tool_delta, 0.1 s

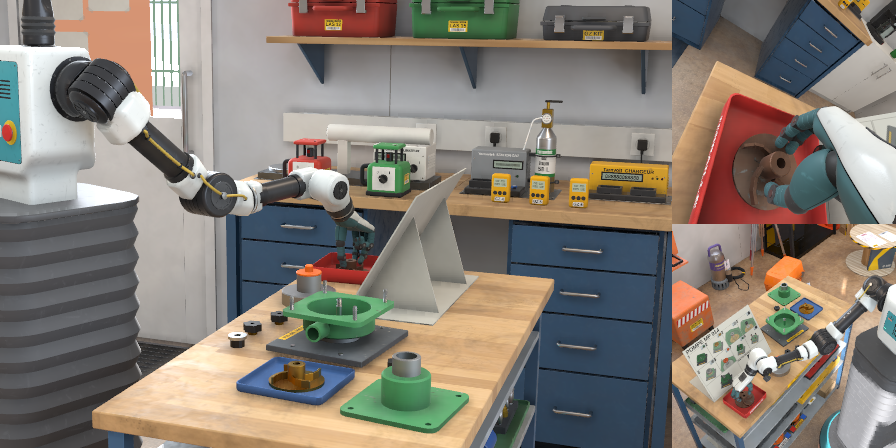R 41 577 2336, 0 100 0, 60 0 80, 42, tips 15 18 125, 24 75 125, 7 75 125, -10 41 65, -21 40 59. Base. Camera 615, 0 20 98, 100 -1 0

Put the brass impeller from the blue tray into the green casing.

R501500493t500500500i500500500m500500500r500499501l500499501 B500500500
